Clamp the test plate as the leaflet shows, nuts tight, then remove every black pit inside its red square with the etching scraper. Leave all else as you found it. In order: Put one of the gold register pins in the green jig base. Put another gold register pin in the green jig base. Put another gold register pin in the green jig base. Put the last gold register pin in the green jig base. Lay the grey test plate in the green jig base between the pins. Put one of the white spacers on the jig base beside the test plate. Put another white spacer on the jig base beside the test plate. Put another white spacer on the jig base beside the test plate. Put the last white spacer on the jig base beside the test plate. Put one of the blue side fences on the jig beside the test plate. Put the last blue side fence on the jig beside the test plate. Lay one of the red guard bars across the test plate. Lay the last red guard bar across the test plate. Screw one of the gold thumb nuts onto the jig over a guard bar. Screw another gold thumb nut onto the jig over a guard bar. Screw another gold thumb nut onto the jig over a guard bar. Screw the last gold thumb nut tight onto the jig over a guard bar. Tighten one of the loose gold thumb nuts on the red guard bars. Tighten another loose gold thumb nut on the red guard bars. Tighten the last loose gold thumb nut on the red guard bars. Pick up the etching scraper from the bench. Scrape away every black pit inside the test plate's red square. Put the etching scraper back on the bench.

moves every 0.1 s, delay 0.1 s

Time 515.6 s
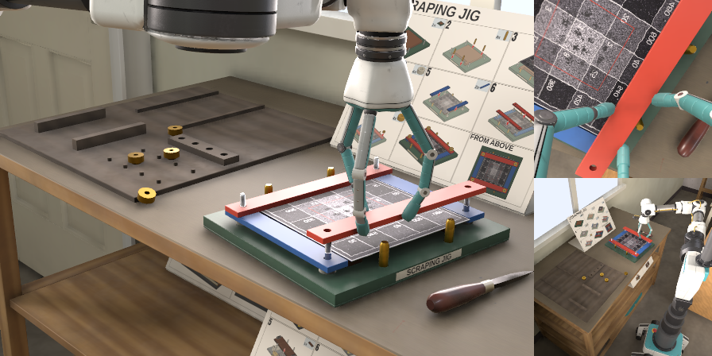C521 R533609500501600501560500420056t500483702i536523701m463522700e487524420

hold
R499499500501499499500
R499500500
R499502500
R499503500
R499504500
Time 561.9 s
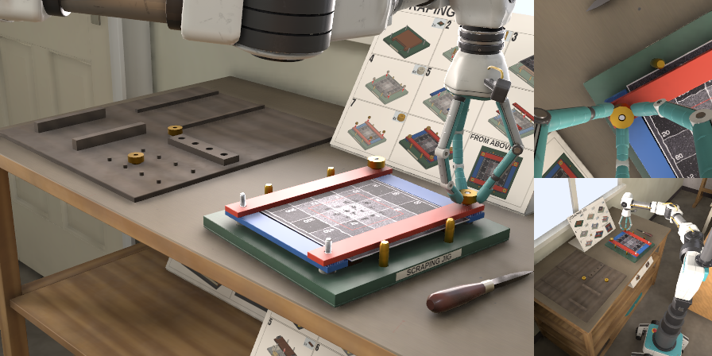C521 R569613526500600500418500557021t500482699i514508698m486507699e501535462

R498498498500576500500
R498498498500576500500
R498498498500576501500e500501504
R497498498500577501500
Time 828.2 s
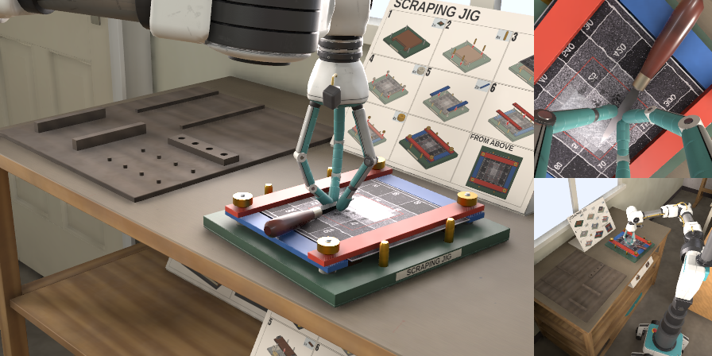C521 R520616530499600497418501557005t500487699i502504698m493504698e497532443

R542502438501566500500
R530502450500550501500
R504502492500506500500
R475502535500462500500
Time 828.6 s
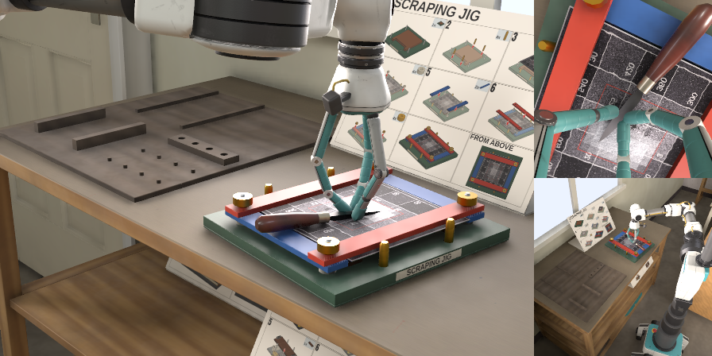C521 R530616516497600499458500591005t500488699i502506698m493505698e494529434

R452502559499434500500
R460502544499450500500
R494502507500494500500
R527502467500539500500
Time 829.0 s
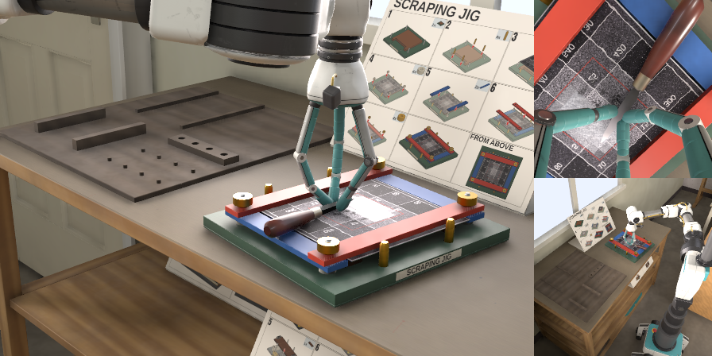C521 R520616530499600497418501557005t500487699i502505698m493504698e497533443

R542502438501566501500
R530502450500550501500
R504502492500506500500
R475502535500462500500
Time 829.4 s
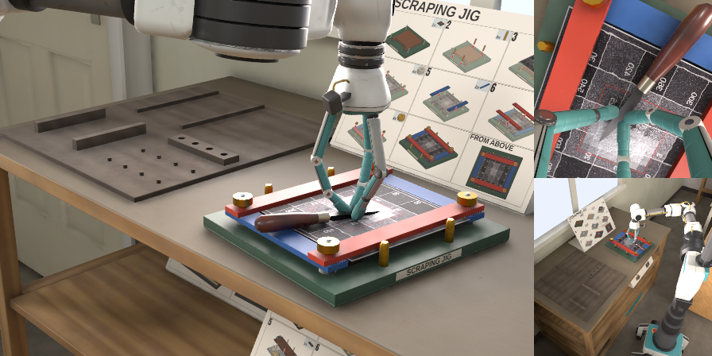C521 R530616516497600499459499591005t500488699i502506698m493505698e494529434

R452502559499434499500e514513540
R460502544499450500500e510509530
R493502507500494500500
R527502467500538501500
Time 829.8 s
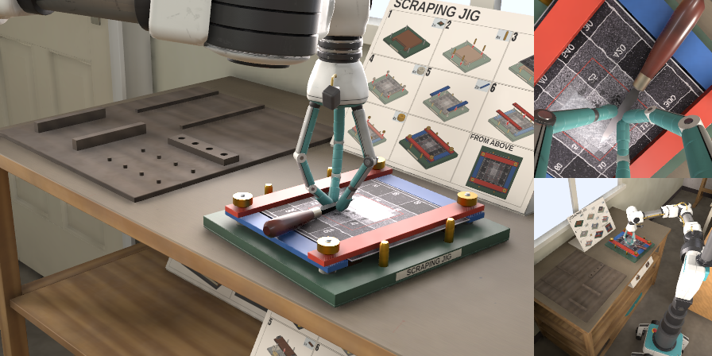C521 R519616530499600497418501557005t500487699i502504698m493504698e497532443

R542502438501566501500
R531502448
R508502486500512500500
R483502528499471500500
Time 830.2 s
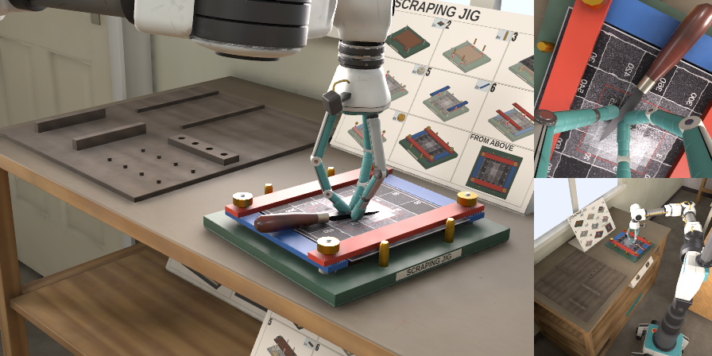C521 R530616516497600500459499591005t500488699i502506698m493505698e494529433

R464502552499446499500
R460502550499447500500
R469502532500464500500
hold
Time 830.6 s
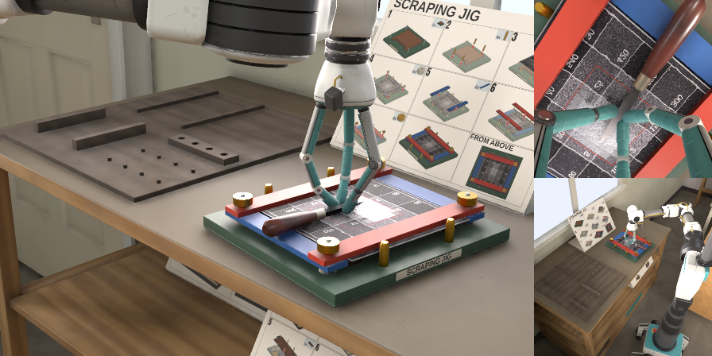C521 R521616529498600497421500562005t500487699i502505698m493504698e497533443

hold
hold
hold
R514502483500519500500
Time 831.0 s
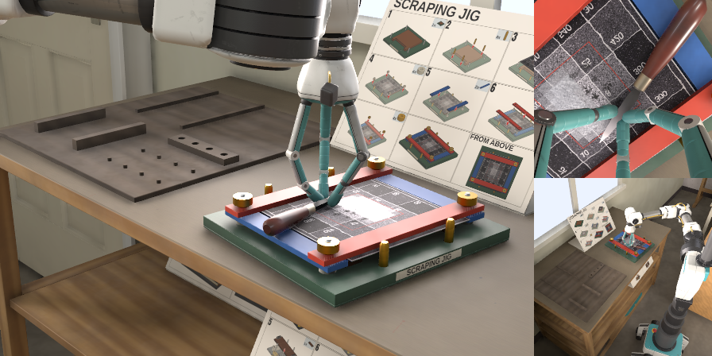C521 R519616531499600497416500554005t500487699i502505698m493504698e497533444

R530502465500540500500
R539502445500558500500
R534502441500557501500
R512502475500522500500
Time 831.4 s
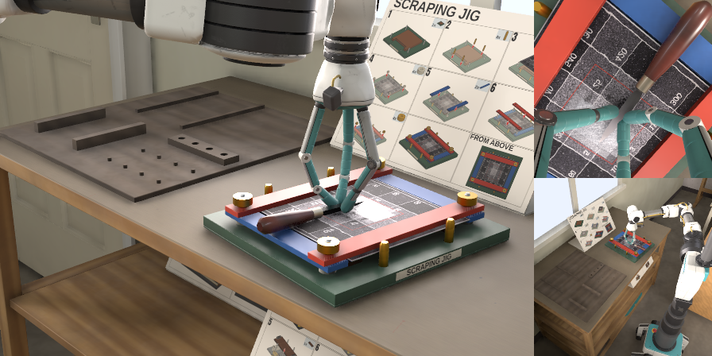C521 R527616521498600499445500583005t500488699i502506698m492505698e494530435

R487502519500478500500
R461502553499443500500e513514536
R449502559499435500500e513514539
R475502527499471500500e506505518
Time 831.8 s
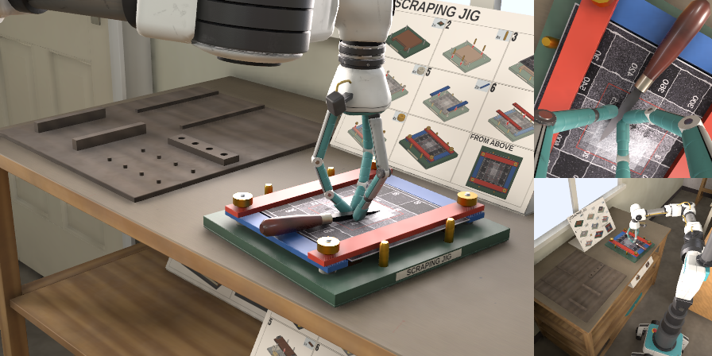C521 R524616525498600498430500572005t500486699i502504698m493504698e497532441

R511502486500517500500
R537502449500555500500
R540502436500564501500
R517502469500529501500
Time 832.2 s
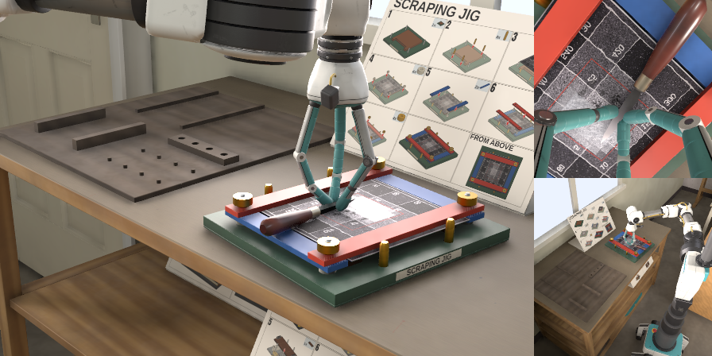C521 R526616522498600498440500580005t500488699i502506698m493505698e495530436

R491502515500483500500
R463502551500445500500
R450502559500436499500
R475502526499471500500
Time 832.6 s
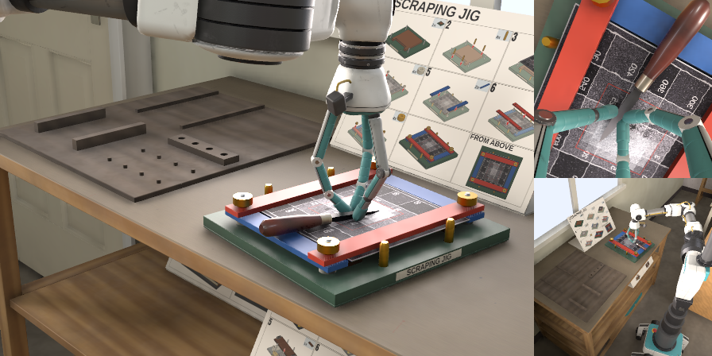C521 R524616525498600498430500571005t500487699i502505698m493504698e497533441

R511502486500517500500
R537502449500555501500
R540502436501564501500
R517502469500529500500
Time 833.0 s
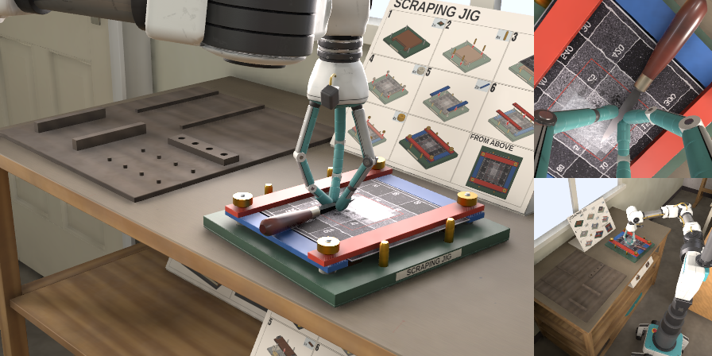C521 R526616522498600498440500580005t500488699i502506698m493505698e495530436

R490502515500483500500e505503512
R462502552499445500500
R450502559499436500500
R475502526499471500500
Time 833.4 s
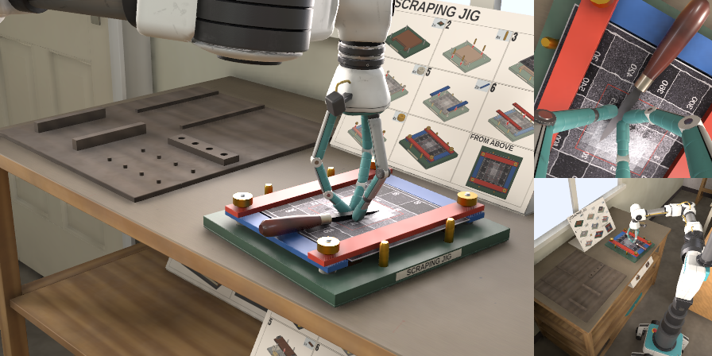C521 R524616525498600498430500571005t500487699i502505698m493504698e497532441

R511502486500517500500
R537502449501555500500
R540502436501564500500
R518502469500529500500
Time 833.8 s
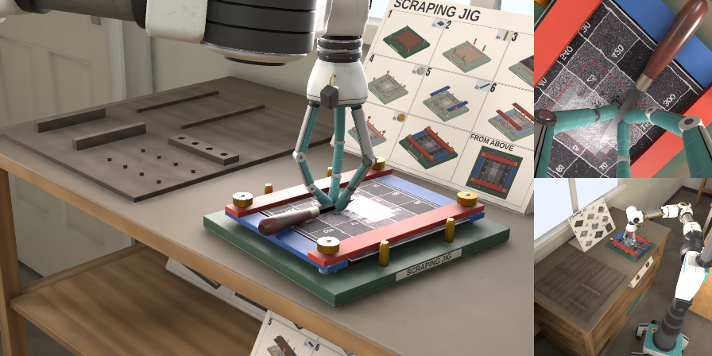C521 R526616522498600498440500580005t500488699i502506698m493505698e495530435

R491502515500483500500
R463502551499445500500
R450502558499436500500e513513538
R475502526499471500500
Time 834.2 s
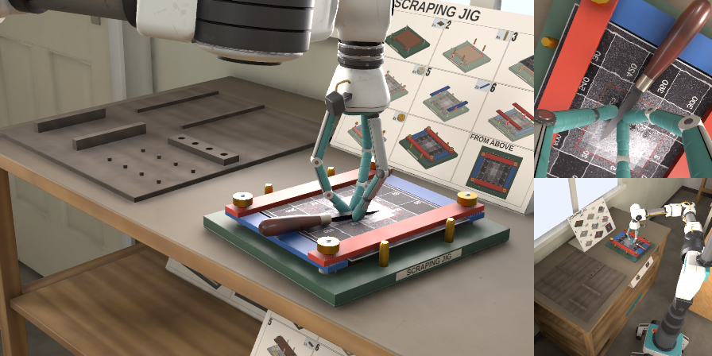C521 R524616525498600498430500571005t500487699i502505698m493504698e497533441

R511502486500517500500
R537502450500555501500
R540502436501564501500
R517502469500529501500
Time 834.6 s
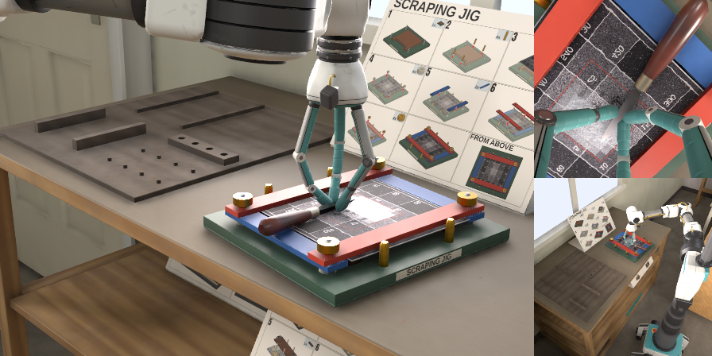C521 R526616522498600498440500580005t500488699i502506698m493505698e495530436

R490502514500483500500
R462502551499445500500
R450502559499435499500
R472502530500467500500
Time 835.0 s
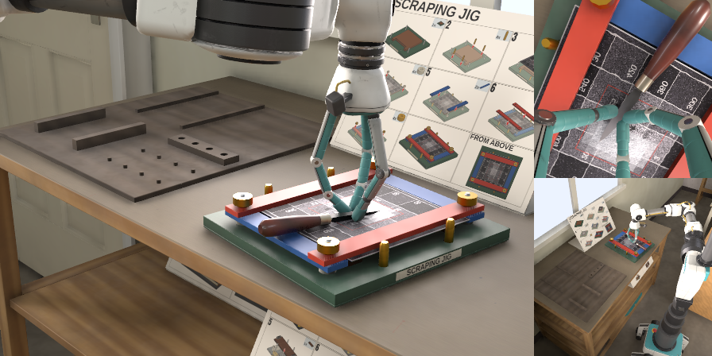C521 R524616524498600498430500571005t500487699i502505698m493504698e497532441

R506502494500510500500
R533502461500545501500
R540502445500557500500
R529502453500545500500
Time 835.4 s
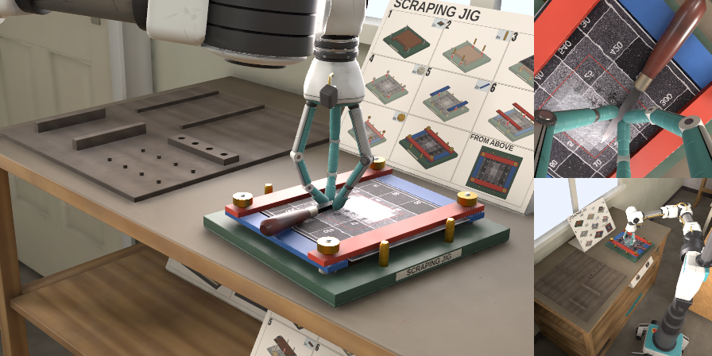C521 R525616524498600498434500575005t500488699i502506698m493505698e495531438

R515502471500526500500
R505502488
hold
hold
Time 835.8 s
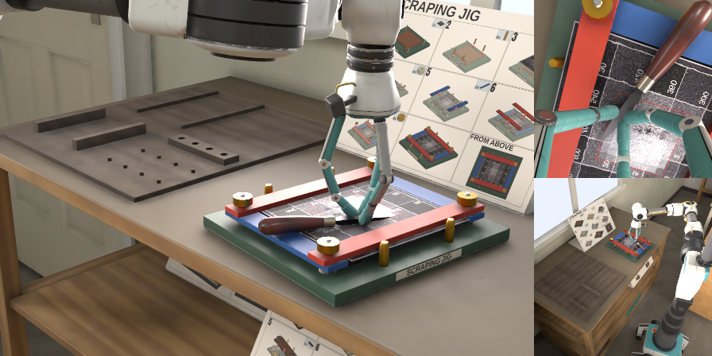C521 R531616515497600499460500592005t500488699i502506698m493505698e494529433

hold
R487502519500481500500
R473502539500461500500e510510526
R456502554500444500500e513513536
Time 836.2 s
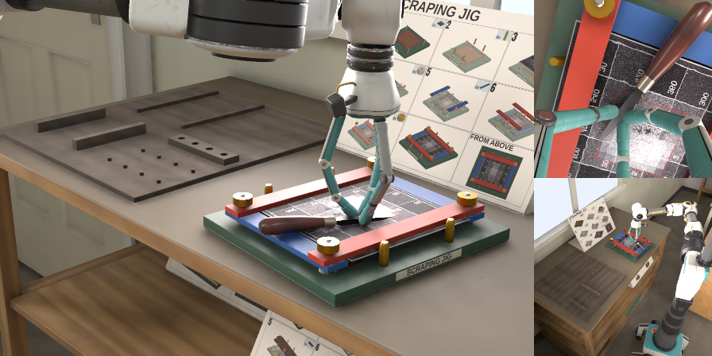C521 R528616519497600499447499585005t500487699i502505698m492504698e495530436

R452502550499444500500
R480502519499479500500
R515502482500521500500
R539503448501557500500
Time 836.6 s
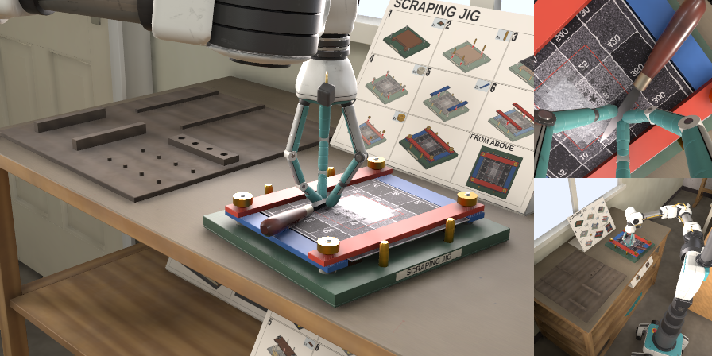C521 R520616529498600497422501562005t500488699i502505698m493505698e497533442

R540503435501565500500
R517502468500530501500
R490502515499483500500
R463502551499445500500
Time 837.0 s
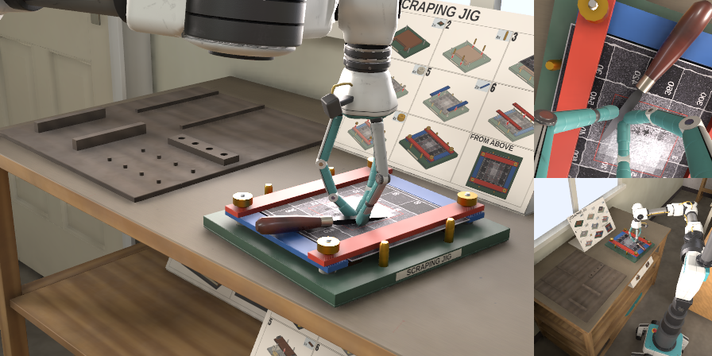C521 R529616517497600499454500589005t500487699i502505698m492504698e494530434

R450502559499435500500
R475502526500471500500
R511502486500517500500
R537502449501555500500
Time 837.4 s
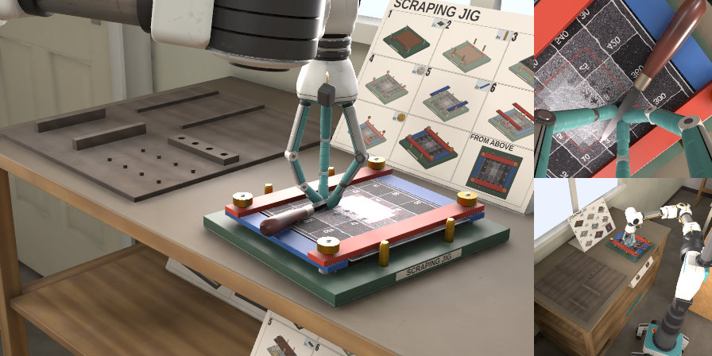C521 R520616529499600498422500563005t500488699i502505698m493505698e497533442

R540502436500564501500
R517502469500529501500
R491502515500483500500e505503512
R462502552500445500500e513511535
